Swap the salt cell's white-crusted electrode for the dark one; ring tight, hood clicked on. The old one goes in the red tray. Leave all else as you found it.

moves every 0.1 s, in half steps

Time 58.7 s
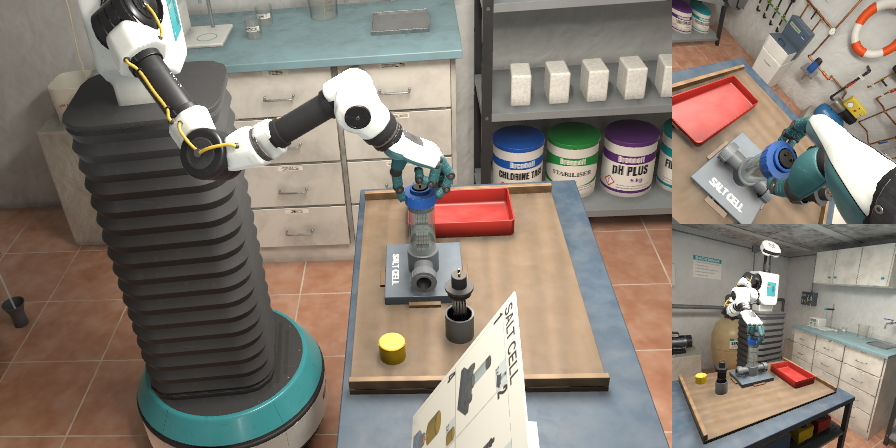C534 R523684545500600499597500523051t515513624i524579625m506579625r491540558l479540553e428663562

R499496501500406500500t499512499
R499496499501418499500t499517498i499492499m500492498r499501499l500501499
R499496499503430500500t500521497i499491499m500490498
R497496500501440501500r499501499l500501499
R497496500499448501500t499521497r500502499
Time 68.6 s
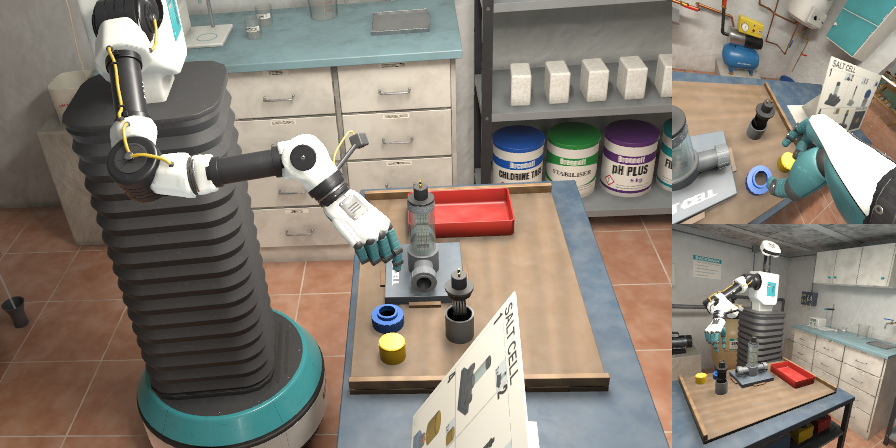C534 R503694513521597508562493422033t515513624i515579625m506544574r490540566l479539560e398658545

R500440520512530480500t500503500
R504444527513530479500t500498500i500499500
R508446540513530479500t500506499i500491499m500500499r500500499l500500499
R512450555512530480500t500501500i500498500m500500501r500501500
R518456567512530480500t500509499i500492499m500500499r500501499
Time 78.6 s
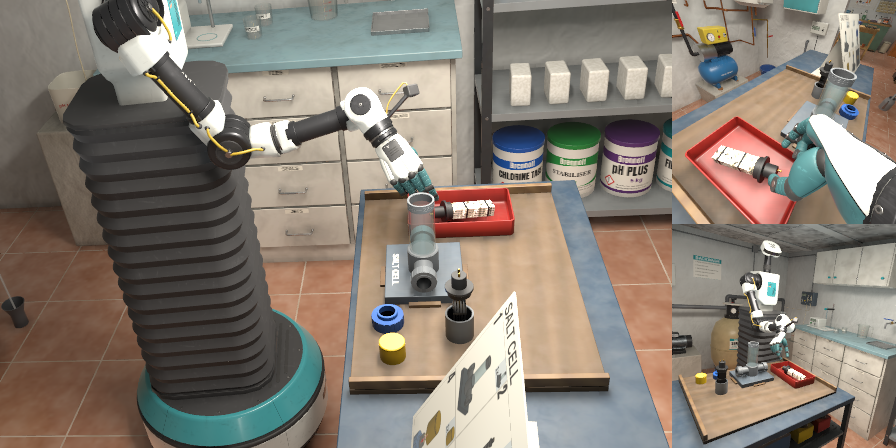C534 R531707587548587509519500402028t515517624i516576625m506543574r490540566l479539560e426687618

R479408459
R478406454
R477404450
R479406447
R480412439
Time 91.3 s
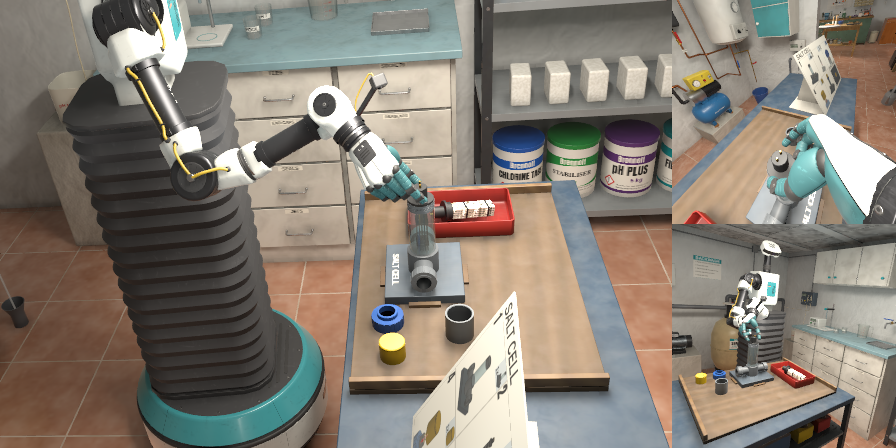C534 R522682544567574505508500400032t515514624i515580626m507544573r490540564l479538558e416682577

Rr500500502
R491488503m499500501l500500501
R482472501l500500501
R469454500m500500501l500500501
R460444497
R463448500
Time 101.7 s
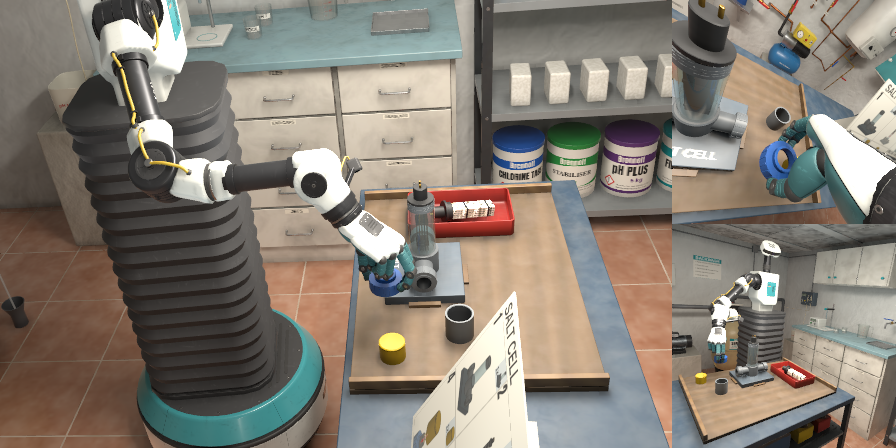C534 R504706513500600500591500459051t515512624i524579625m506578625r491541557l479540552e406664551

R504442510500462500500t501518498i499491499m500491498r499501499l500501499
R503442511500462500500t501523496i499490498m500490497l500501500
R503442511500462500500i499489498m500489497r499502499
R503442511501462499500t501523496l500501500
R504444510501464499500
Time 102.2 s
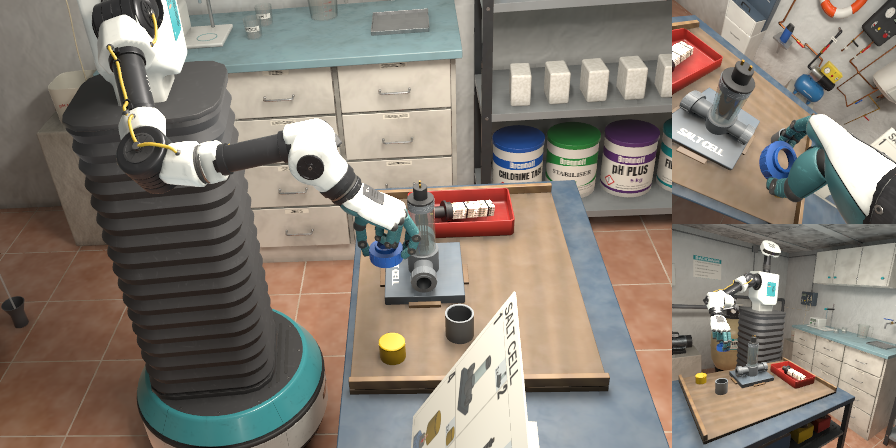C534 R505692515501600500600499493050t516513624i524578625m506578625r490543556l478541551e405653543

R504442510500462500500t501522497i498490499m500490498
R504444513500462500500
R504446513501464501500
R505450514501464501500t501520497
R510454519500462500500
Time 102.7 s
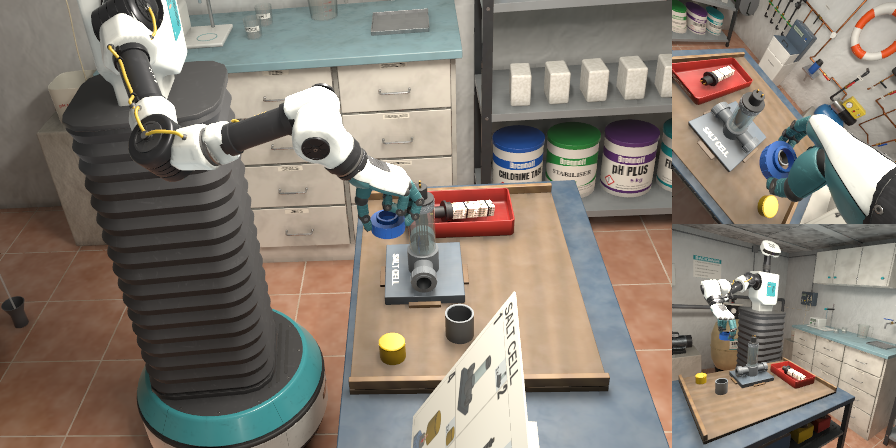C534 R507678518500600500596500526050t516513625i524579625m506578626r490543556l478542551e413647543

R511460523500462500500
R512466527500462500500
R517470534500462500500t500520497
R521474544499462501500
R528482554499462501500
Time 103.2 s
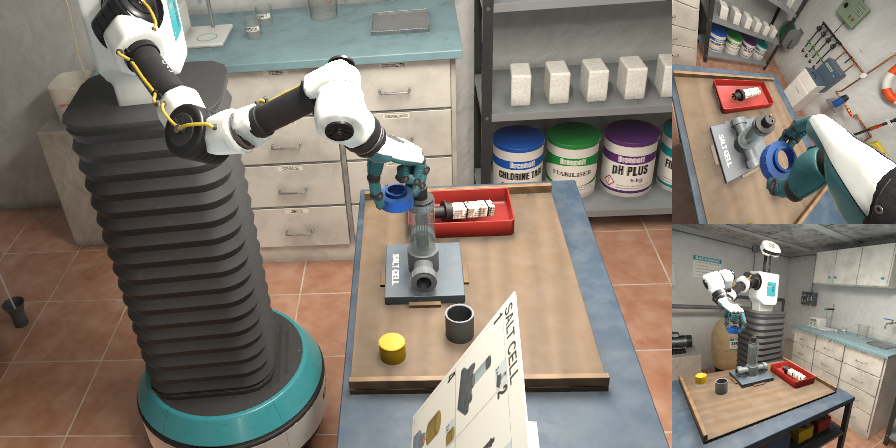C534 R512671526500600500581500558050t515513624i523579625m506578626r490543556l478542551e428646549

R530490560500464500500
R533496563500464500500
R532500561500464500500
R528500557500468500500
R522500546500474500500
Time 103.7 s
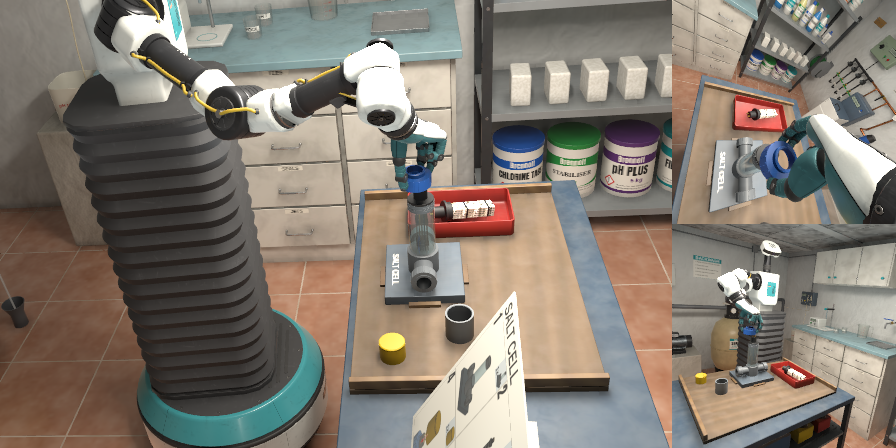C534 R521672541500600500559500581050t515513624i523579625m506578626r490543556l478542551e444642561

R514498531500484500500
R505498520499490499500
R500496511
hold
hold
hold
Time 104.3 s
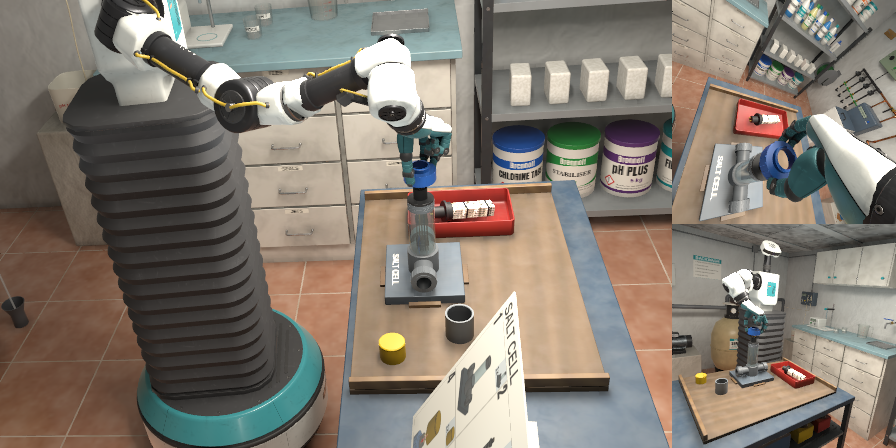C534 R523672544501600500554500584050t515513624i523579625m506578626r490543556l478542551e448640565

hold
hold
R494496503
R493496504
hold
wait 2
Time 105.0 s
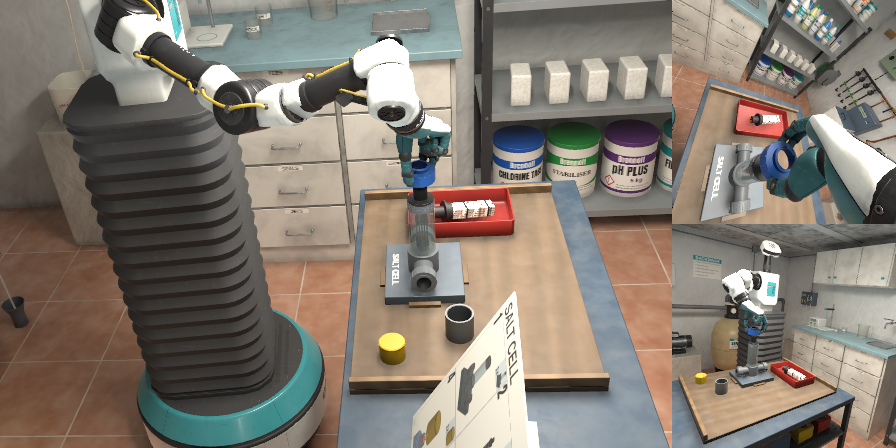C534 R523672545501600500554500584050t515513624i523579625m506578626r490543556l478542551e447641565

R499508504
R500520503
R499528504
R497526503
R496526504
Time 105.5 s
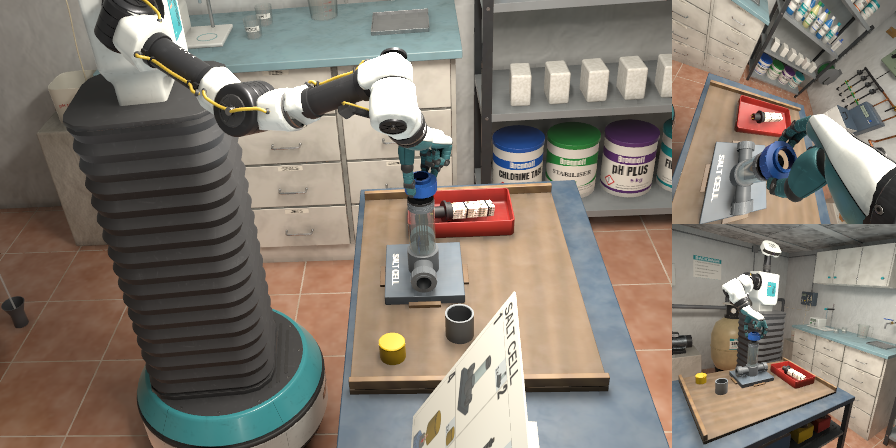C534 R523679545501600500554500584050t515513624i523579625m506578626r490543556l478542551e447643565

R496524504
R497518503
R497512503
R497508503
R496508504
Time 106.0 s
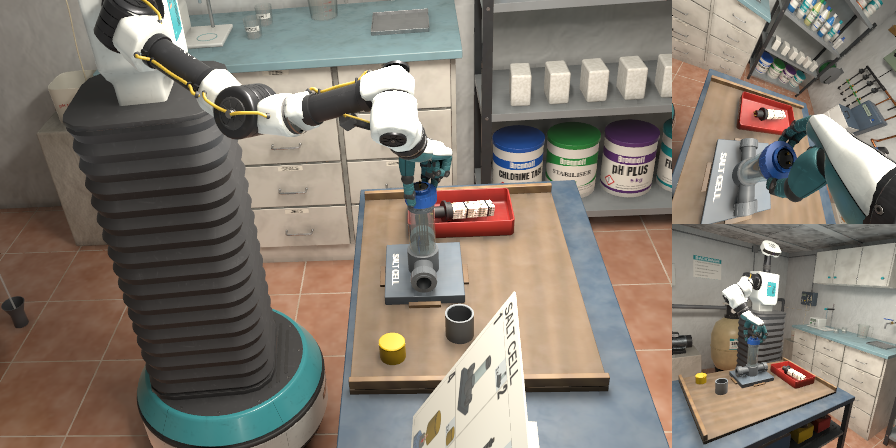C534 R523684545500600500554500584050t516513625i524578625m506578625r490543556l478542551e447644566

R497502503500500500500
hold
hold
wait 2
R497498503500502500500
R497498503500508500500
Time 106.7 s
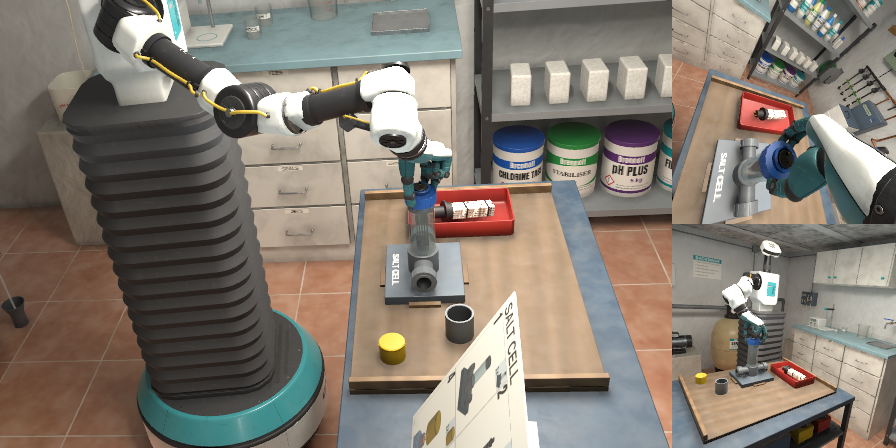C534 R523684545500600500554500584050t516513624i524578625m506578625r490543556l478542551e447644566

R497500500500528500500
R497500500500550500500
R496498501500560500500
R497498503500568500500t500519497m501491498
R497500503500582500500
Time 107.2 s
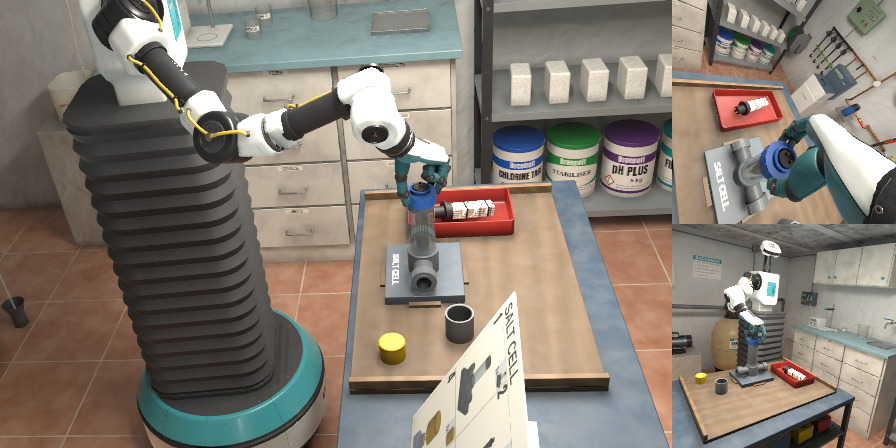C534 R523684545500600500584500554050t515513624i524578625m506578626r490543556l478542551e435656561

R497498503500592500500
R497498503500598500500
R497498503500602500500
R497498503499608499500t502520497
R497498503499612501500
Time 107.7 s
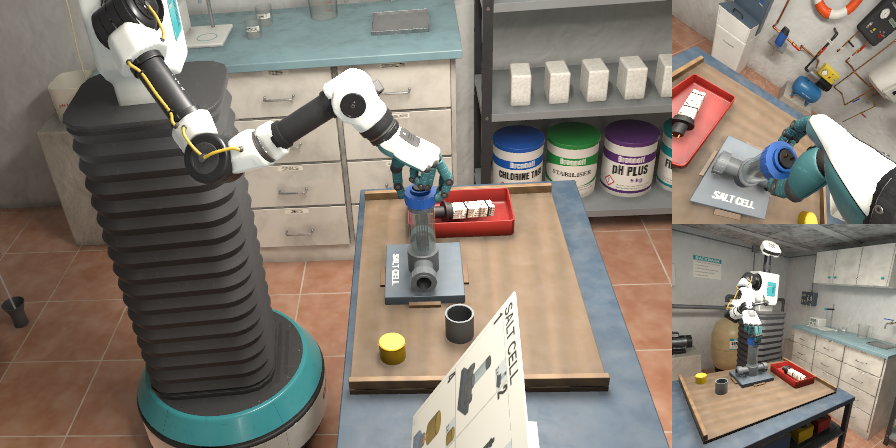C534 R523684544501600500595499469051t514513624i524578625m507578626r490543556l478542551e429669569

R497498503499614501500
R497498503499614501500
R497498503499614501500
R497498503500614500500
R497498503500608500500t504520497
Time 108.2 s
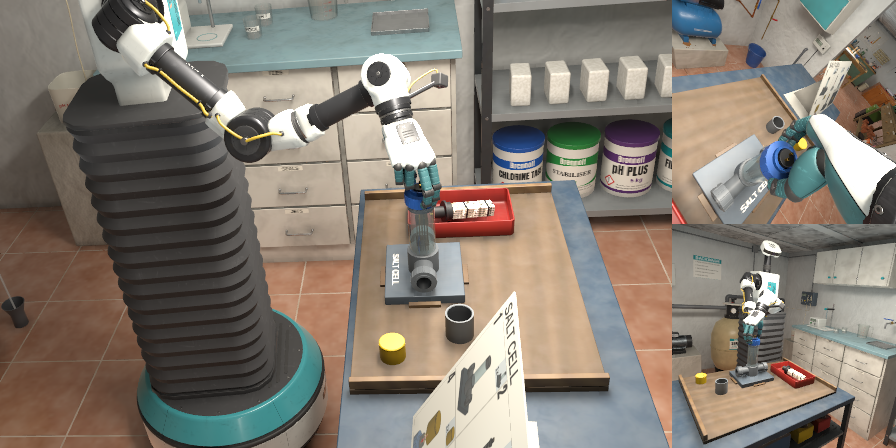C534 R523684544501600500533500405051t514513624i524579625m507579626r490543556l478542551e446667590

R497496503499598501500
R497496503499580501500
R497496503499544501500
hold
hold
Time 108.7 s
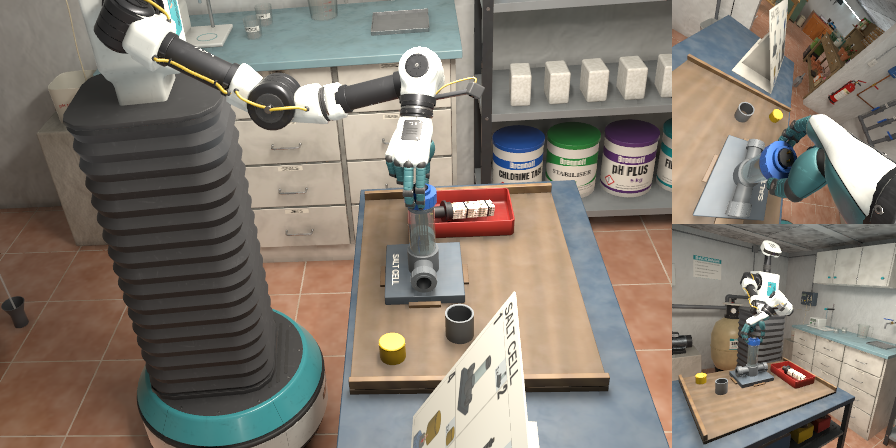C534 R523684544500600499468499405051t515513624i524579625m506578626r490543556l478542551e457654595

Rt503517498i498491499m500491498
R499496504501498499500t501507499i499496499m500496499
R499496504500492500500t500499500i500501500m500501500
R499496504500480500500t500497500i500503500m500503500
R500496503500450500500t499495500i500504500m500505500
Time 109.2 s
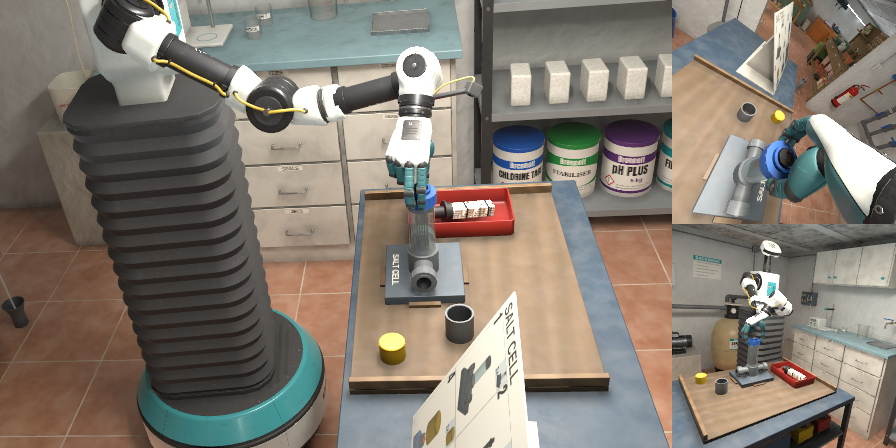C534 R523684544500600500475500403055t516511624i524581625m506581626r490543556l478542551e455656595

R499496501500422500500t499494500i500506500m500507500r500500503l500498502
R496496501500404500500t500497500i500504500r500499504l501498503
R494496500500396500500m500502500r501497505l501498505
R497496500500392500500t500501500r500498505l500500504
R499496501500390500500r500500504l500500503
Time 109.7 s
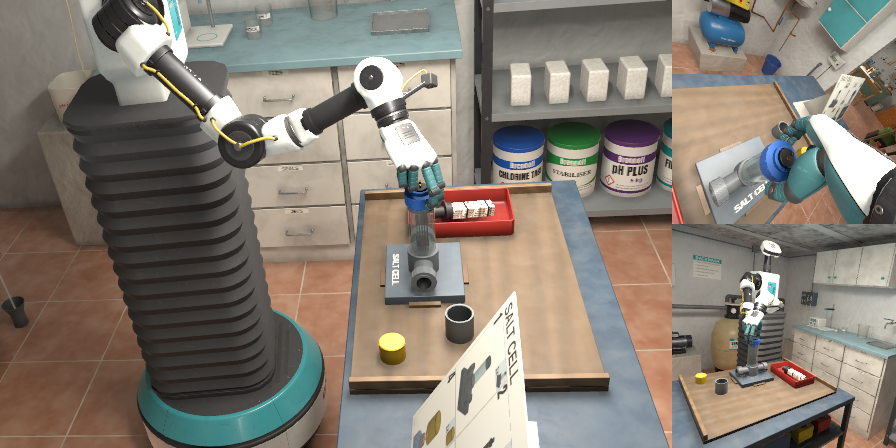C534 R523684544500600500557500418064t515507624i524586625m506587626r490540562l479539556e439671584

R497496503501390499500r500501503
R497496503501390499500r500500502l500500502
R499494501501392499500r500500502
R499494501501398499500
R499494501501400499500r500500501l501500501
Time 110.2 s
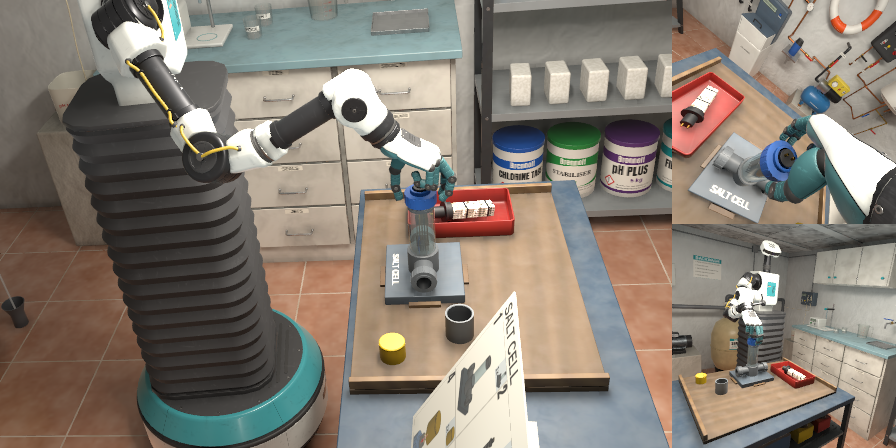C534 R523684544500600499600500502064t515507624i524586625m506586626r490541565l478540559e428665564

R499494501503402500500
R499494501503408500500
R499494499501420499500
R499496501500434500500
R497496503500440500500
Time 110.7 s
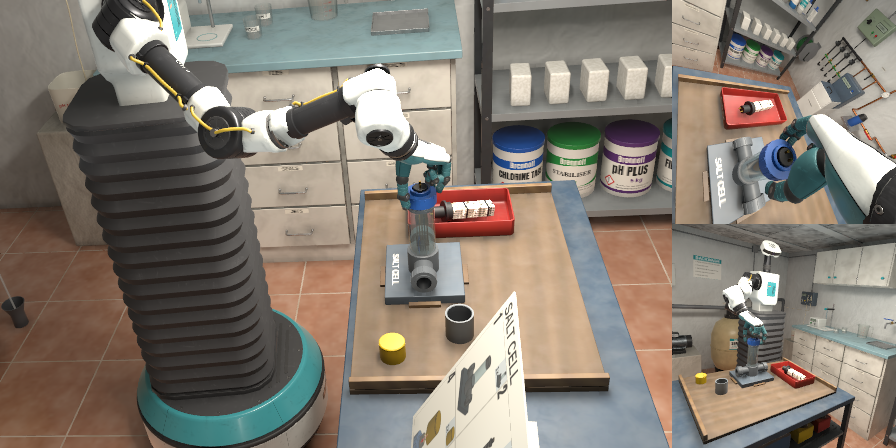C534 R523684544500600500570500571064t515507624i524586625m506586626r490541566l479540559e440651563

R496494504500454500500
R496494504500476500500
hold
hold
hold
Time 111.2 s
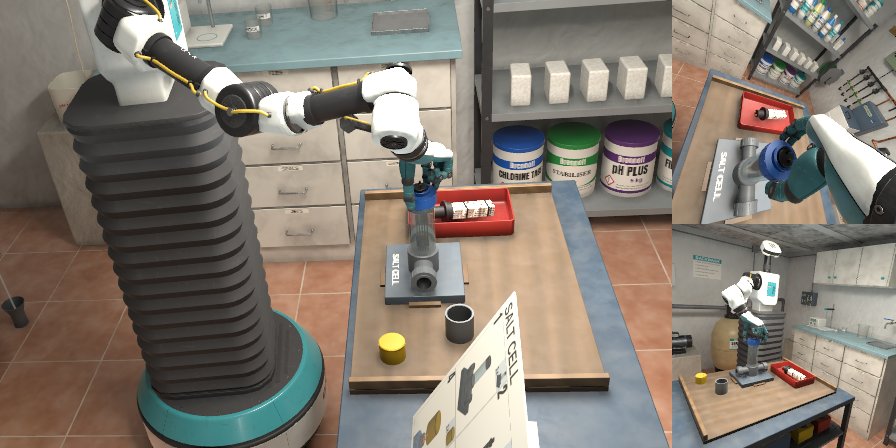C534 R523684544500600500553500585064t515507624i524586625m506586626r490541566l479540559e448643566

hold
Rt500505500i500495500m500495500
R496496504500502500500
R496496504500504500500t500505500i500495500m500495500
R496496501499508499500t500504500i500495500m500495500
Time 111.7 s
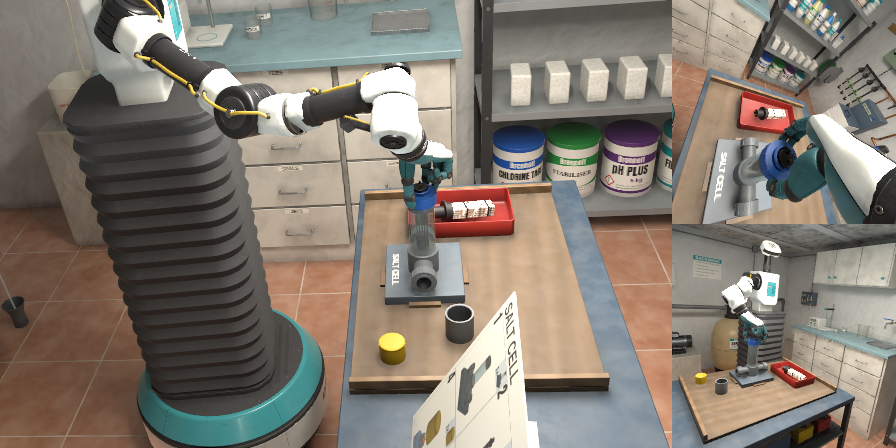C534 R523684544500600500555500583055t515511624i524581625m506581626r490541566l479540559e447644566

R496496501499528499500t500505500i500497500m500497499
R496496501500550500500t501520497i499490499m500491497r500500498l500500498
R496496501500560500500t503534492i498484497m500485495r500500497
R497496503500568500500t504538490i498481496m500483495l500500497
R499496504501578499500t504536490i498479496m500481495r500500497
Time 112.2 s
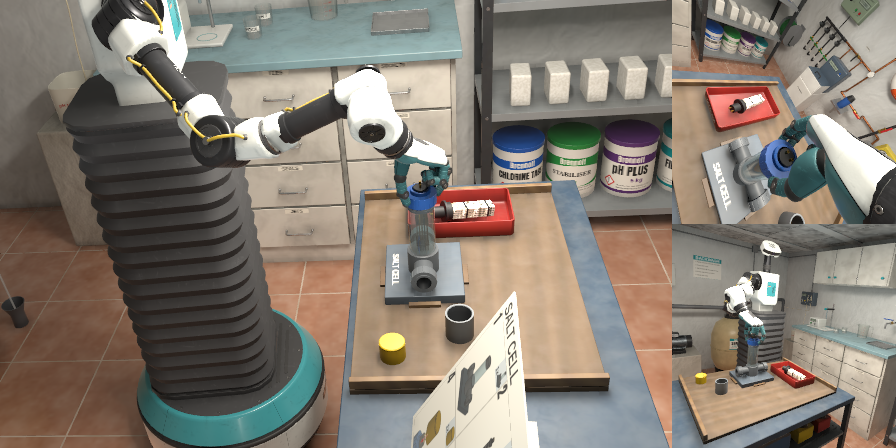C534 R523684544500600499585501553050t514515624i524580625m506579625r490541563l479540557e434657561

R499496504501590499500t504533492i498481497m500483496r500500497l501501498
R499496504500598500500t504529494i498484498m500486497l501501498
R499496504500602500500t503523496i498487499m500489498r500500497l501501498
R499496504500606500500t503517498i498490499m500491499l500500498
R499498504500608500500t503513498i498493499m500494499r500501497l500500498
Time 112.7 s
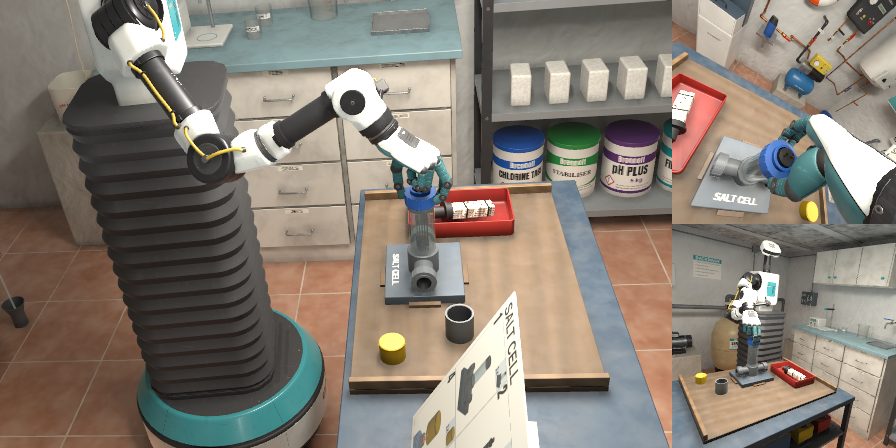C534 R523684544500600500591500459051t514514625i525579626m506579626r490541559l479541553e429669569

R499498504500614500500t503510499i498494499m500495499l500500498
R499498504500614500500t503512499i499493499r500501498
R500498503499614501500t502516498i499491499m500493498r499501498l500501499
R501496504500612503500t503523496i499488498m500490497
R500496506500606503500t503526495i498488498r499501499l500501499
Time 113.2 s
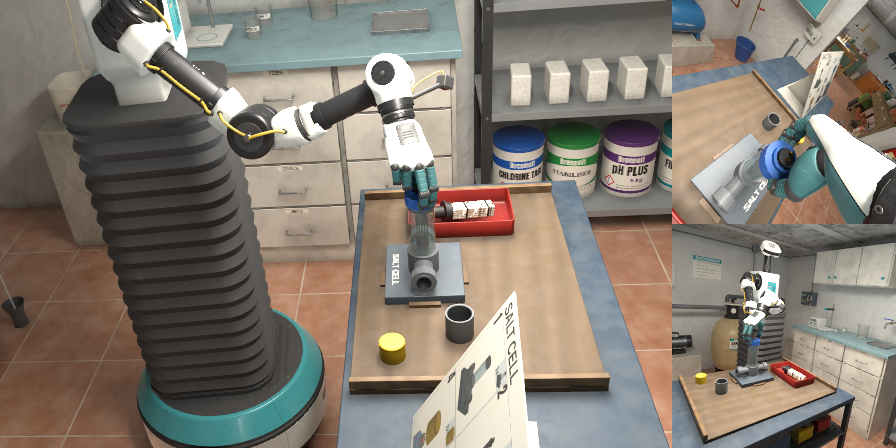C534 R523685544501600501513500401050t514513624i524578625m506578625r490542556l478542551e445667590

R500496503499598501500m500490498
R499496504499578501500t505524496
R499494504499544501500
Rt506522497i499489499m500490498
hold
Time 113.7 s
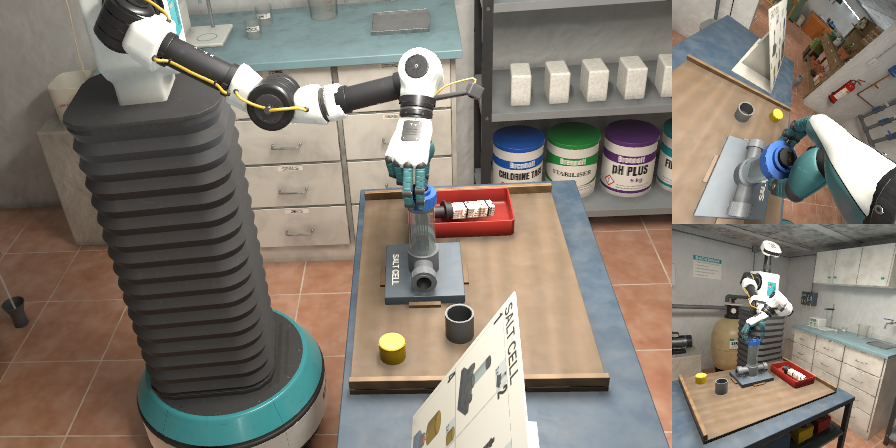C534 R523685544501600499468499405050t513513624i524579625m505578625r490542556l478542551e456655595

hold
R500496503501498501500t503513499i499494499m500495499
R500496503501496501500t500502500i500499500m500499500
R500496503501492501500t499498500i500502500m500502500
R500496503501480501500t500497500i500504500m500504500
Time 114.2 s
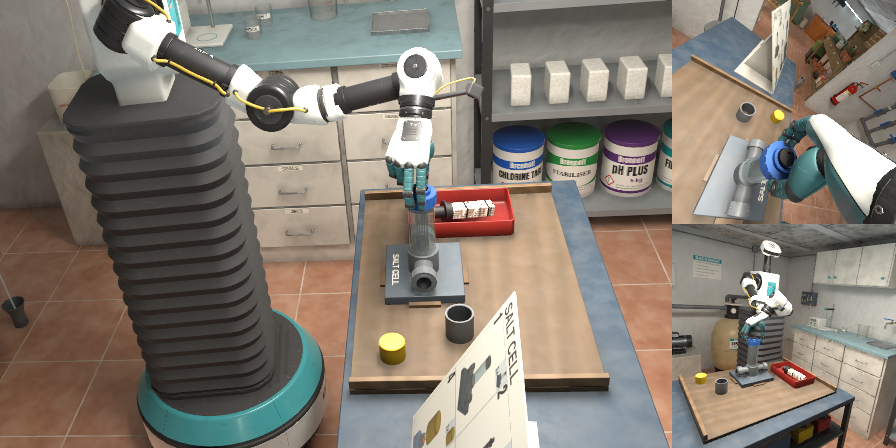C534 R523684544501600499472500404054t513511624i524580626m505580625r490542556l478542551e456655595

R499496504501450501500t500495500i500507500m501507500r500499501l500499501
R497498503500422500500t501496500i500505500m501506500r501497503l500500503
R494498503500404500500t501498500m501503500r500498506l501498505
R494496503500394500500r500499505l500499503
R497494503500390500500t501500500l501498505
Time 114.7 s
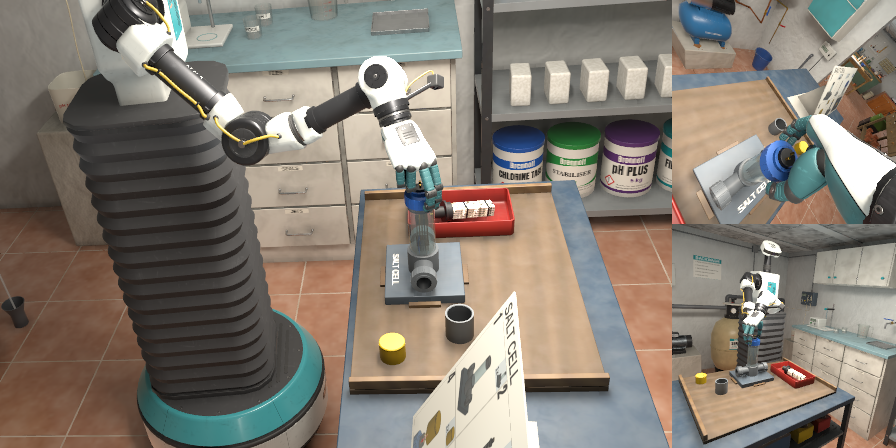C534 R523685544500600500549500413063t514507624i524586626m506586625r490540562l478540555e442669588

R499494501500390500500r500500502
R500496503500390500500r500500502l501499503
R499496504501388499500t501501500r500500502l500500502
R497496503503394500500r500500502
R499494501503396500500r500500502
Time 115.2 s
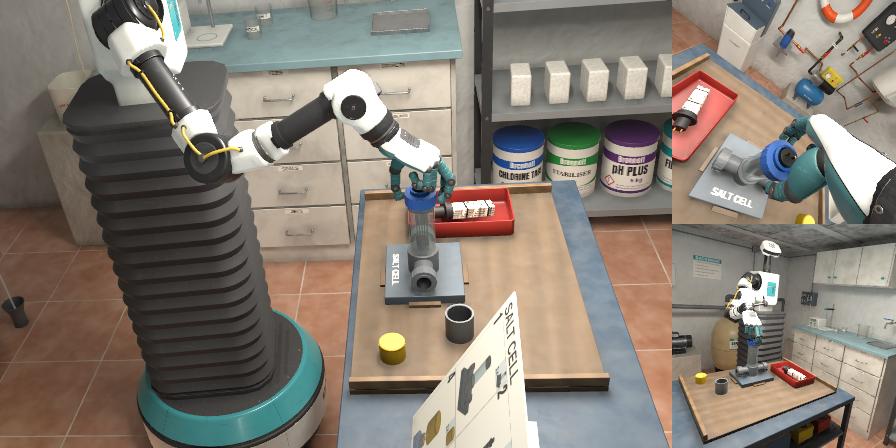C534 R523685544499600499600500493063t515508624i524586626m506586625r490540565l478539560e428668567

R499494501503400500500
R499494501503402500500
R499496501503408500500
R499494501501422499500
R499494501501434499500
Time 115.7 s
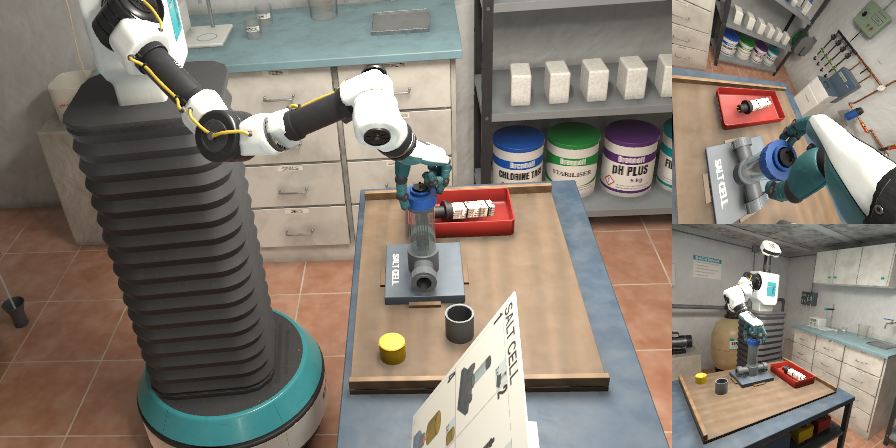C534 R523685544500600499574500567063t515508624i524586626m506586625r490540566l478539560e437654562

R497494503500440500500
R497494506500454500500
R497494506500476500500
R494496503
hold
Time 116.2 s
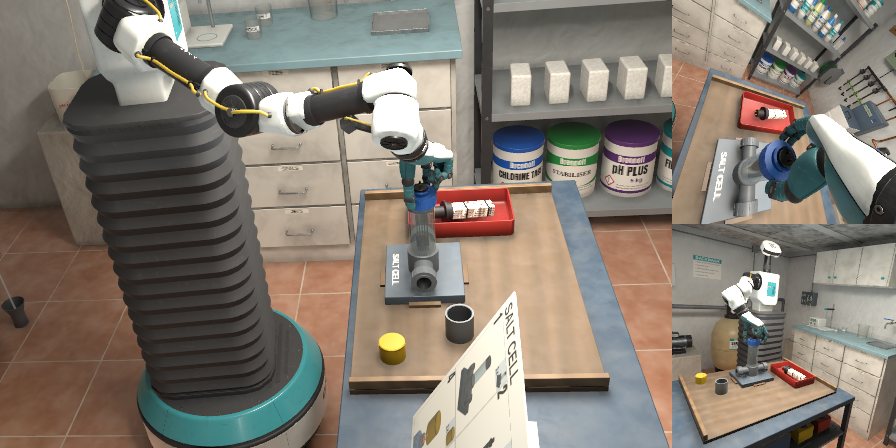C534 R523685544500600500553500585063t515508624i524586626m506586625r490540566l478539560e448644566

hold
hold
Rt500505500i500496500m500495500
R499496504500502500500
Rt500505500i500496500m500495500
R496496504500508500500t500499500i500495500m500495500
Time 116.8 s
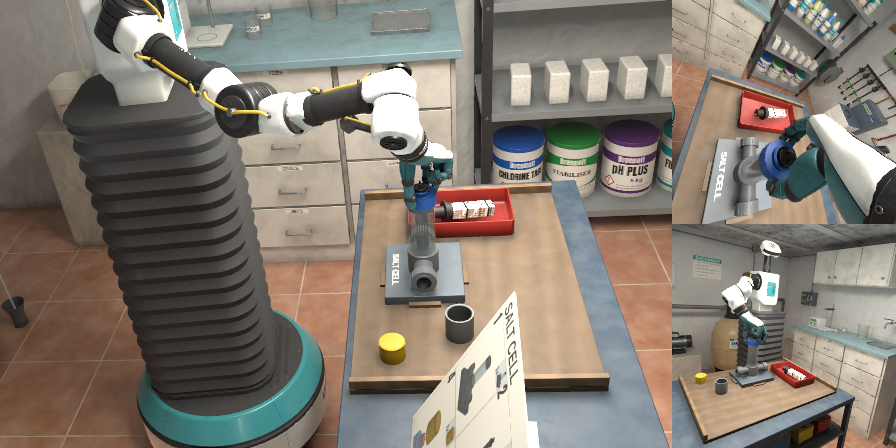C534 R523685544500600500554500584055t515511624i524582626m506581626r490540566l478539560e448644566

R496496501499528499500t500499500i500495500
R496496501499550499500t500508499i500497499m500497499
R494496503500560500500t501524497i499491499m500491498r500501498l501500498
R494496503501568499500t503537492i498484497m500484495r500500497
R497496503501580499500t504536491i498482497m499482495l501500497
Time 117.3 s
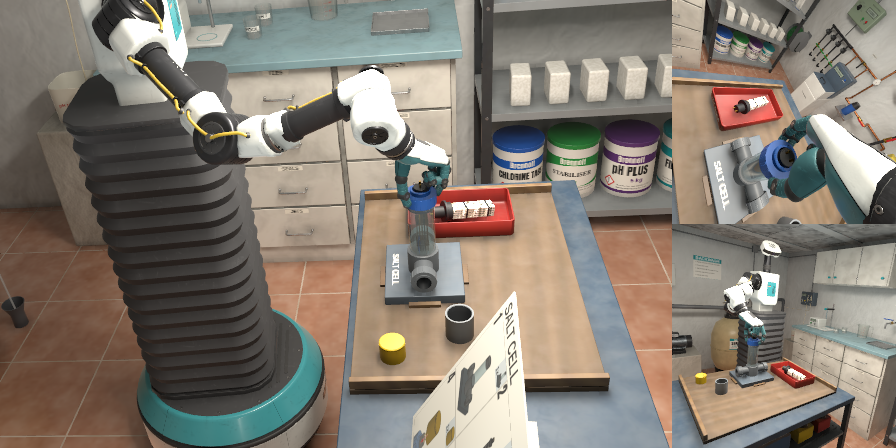C534 R523685544500600499585500553050t514514624i524580625m506579625r490540564l479539558e434657561

R497496503500590500500i498480496m499480494r500500497
R499496504500596500500t504531493i498482497m500482495r500500497l501500497
R499496504500600500500t503525495i498486498m500486497
R499496504501606499500t503520497i498489499m500489498r500500497l500500498
R499498504500610500500t503516498i498491499m500491498l500500498
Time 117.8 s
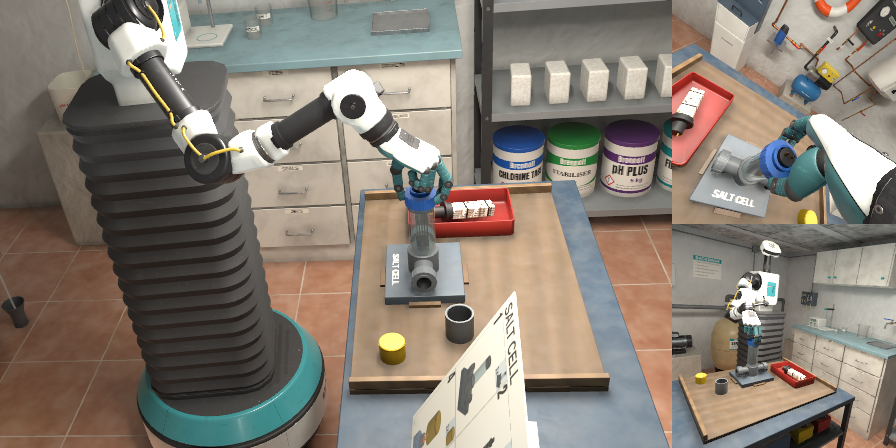C534 R523685544500600500595500468050t514514625i525579625m506579625r490540560l479539555e429669569

R500498503500612500500t502512498i498493499m500493498r500501497l500500498
R500498503499614501500t502511499l500501498
R500498503499614501500t502513498i499492499m500492498
R499496504499614501500t503521497i499490499m500490498r500501499l500501499
R499496504499606501500t503526495i499488498m500488497l500501499
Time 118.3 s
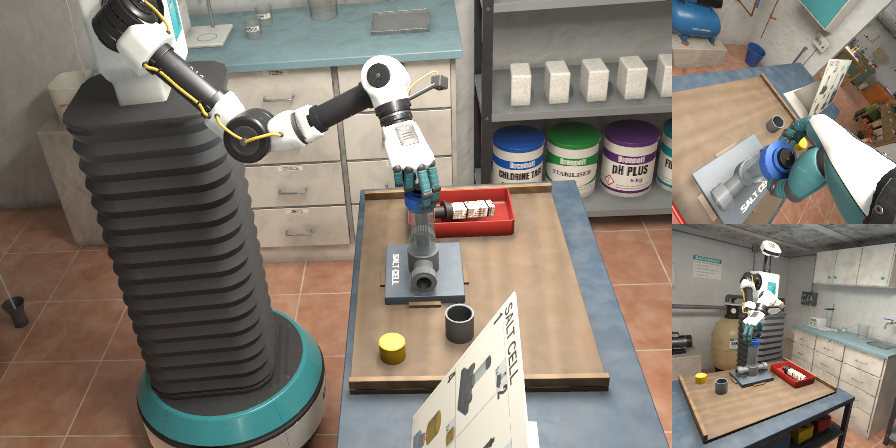C534 R523685544501600500522500402051t514512624i524579625m506578625r490541557l479540552e445667590

R499496504499596501500t504527495i499488498r499501499
R499496504499578501500t504526495r499501499l500501499
R499494504499544501500t505525496
Rt505523497i498489499m501489498r500502499
Rt505522497i498490499
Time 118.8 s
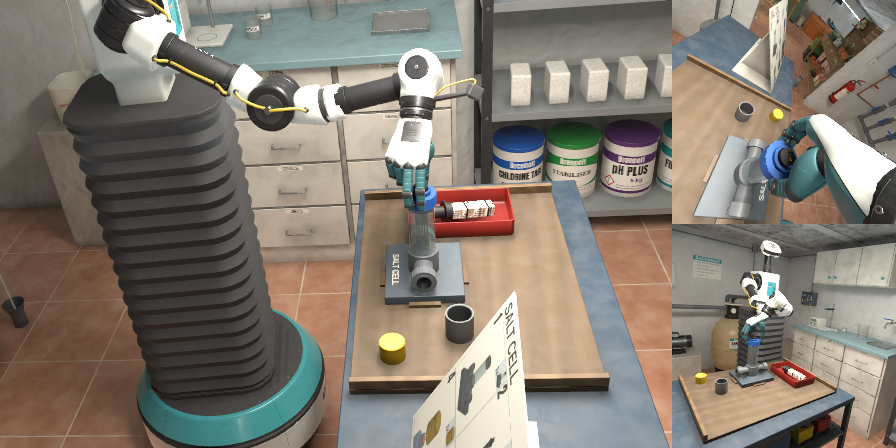C534 R523685544501600499468499405050t513513624i524578625m505578625r490542556l478542551e456655595

Rt505520497m501490498
Rt503512499i499494500m500494499
R500496503501498501500t500502500i500499500m500499500r500499500
R500496503501496501500t499498500i500501500m500502500
R500496503501490501500t500496500i500503500m500504500
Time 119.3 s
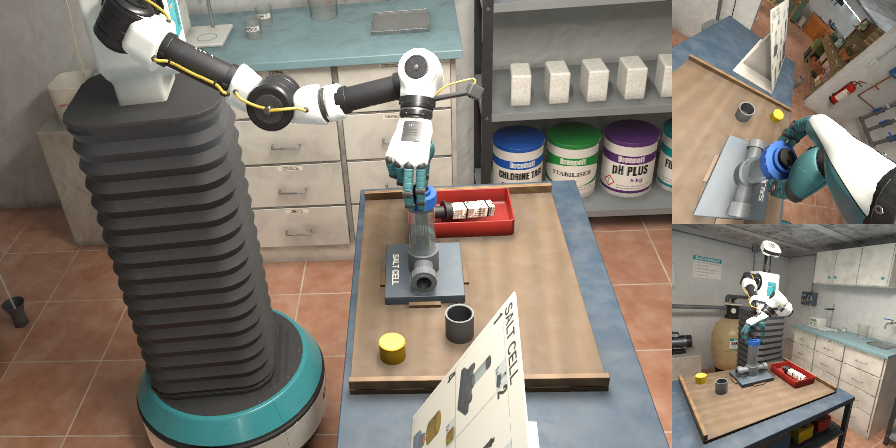C534 R523685544500600499470499405054t513511624i524580626m506580626r490542556l478542551e456655595

R499496504501472501500t501494500i500507500m500507500r500499502l500499501
R497498503501440501500m500506500r500497503
R496498501500416500500t501498500i500503499m501503499r500499506l501498505
R496496501500400500500t501501500r500499504l501499504
R496496501500392500500r500500503l501498504
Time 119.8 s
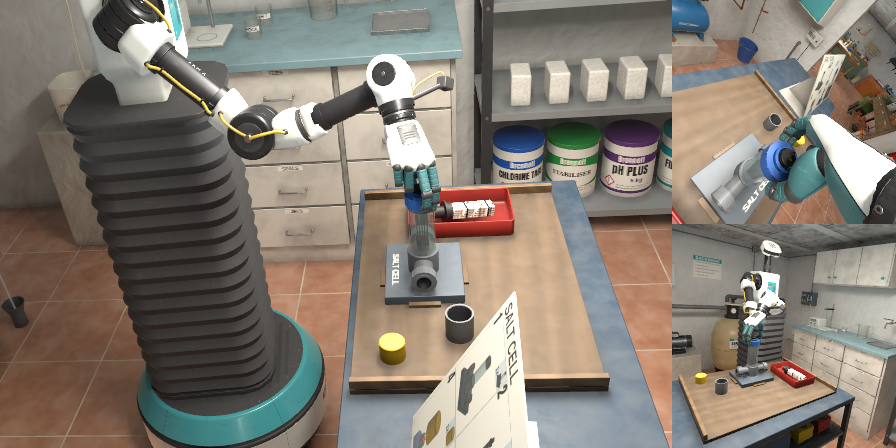C534 R523685544500600500535500406064t514507624i524585625m506586625r490540561l479540555e445667590

R497496503500388500500r500500502l500499504
R497496503501388499500r500500502l500500504
R500494503501388499500r500500502
R500494503501390499500r500500502
R499496504501394499500r500500502
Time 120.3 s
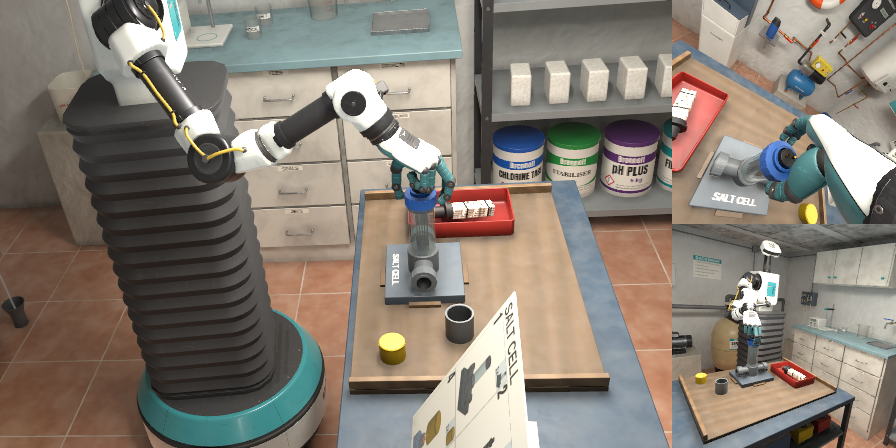C534 R523685544500600499598500480063t515507624i524585625m507586625r490540564l478539560e429669569

R497496503503400500500r500500502
R499494501503400500500
R500494500503404500500
R499496501501412499500
R499494501501426499500
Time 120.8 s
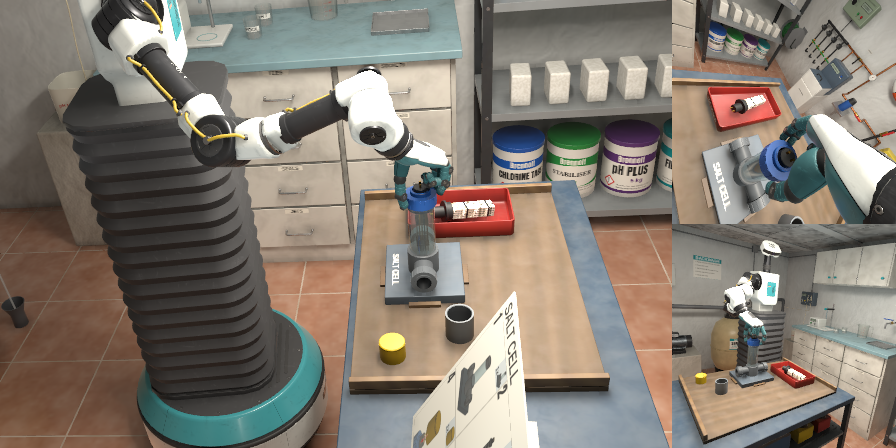C534 R523685544500600500579500561063t515507624i524585625m507586625r490540566l478539560e435656562

R497494503500438500500
R497494503500442500500
R496496504500460500500
R496494504500482500500
hold
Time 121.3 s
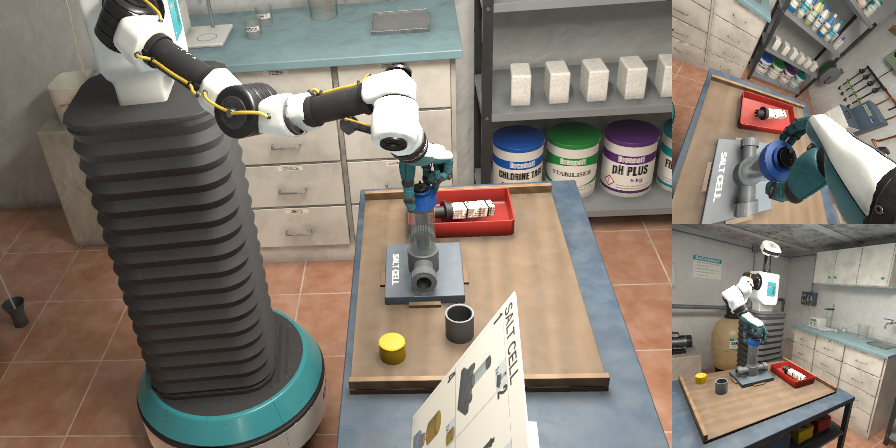C534 R523685544500600500554500584063t515507624i524585625m507586625r490540566l478539560e447644566

hold
hold
hold
Rt500505500i500494500m500495500
hold
R496496504500502500500t500505500i500494500m500495500
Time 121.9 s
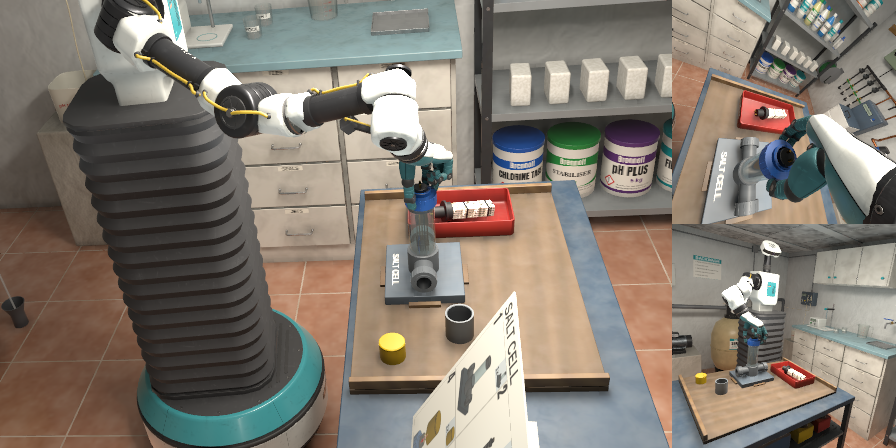C534 R523685544500600500554500584055t515511624i524581625m507582625r490540566l478539560e447644566

R496496504500508500500t500504500i500500501m500495500
R496498501500528500500t501501500i500499500m499500500
R496498501500550500500t502515499i499493500m500494499r500500499l501500499
R494496503500560500500t503529495i499485498m499488497r500500497l501500497
R496496504500568500500t504538490i498480496m500482495
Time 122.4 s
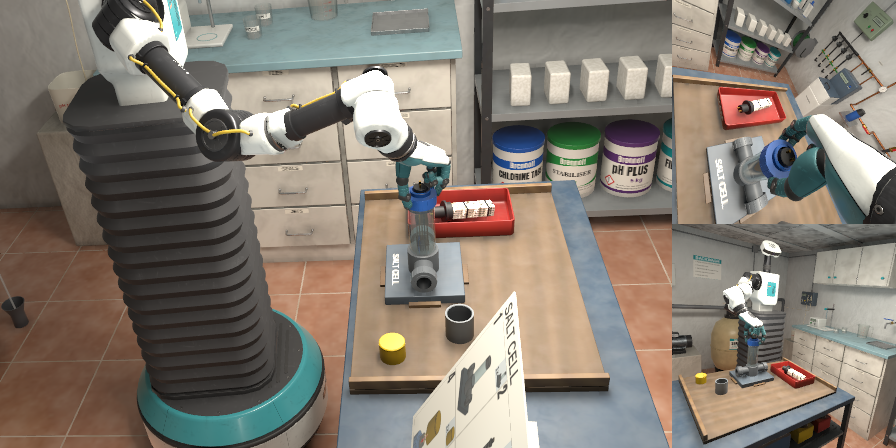C534 R523685544500600500581500559050t514515624i524580625m506580625r490540564l479539558e437654562

R499496504500580500500t504535490r500500497
R499496504499590499500t504534491i498480497m500482496r500500497l501500498
R499496504499596499500t504531492i498482497m500484496l501500498
R499496504501600499500t503525495i498485498m500488497r500500497l500500498
R499496504501604499500t503519497i498488499m500490498r500500497l500500498
